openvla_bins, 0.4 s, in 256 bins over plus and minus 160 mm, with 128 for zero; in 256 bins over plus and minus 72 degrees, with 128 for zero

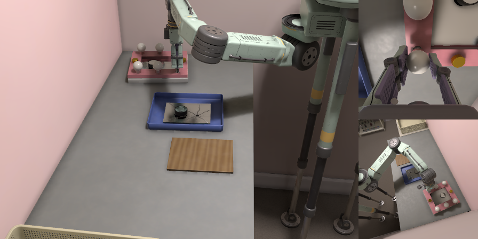R -7 -233 1694, 3 82 57, 1 -57 82, 35. Base. Camera 860, -2 -82 -57

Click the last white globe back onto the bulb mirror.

128 130 129 128 128 128 55 128 128 128
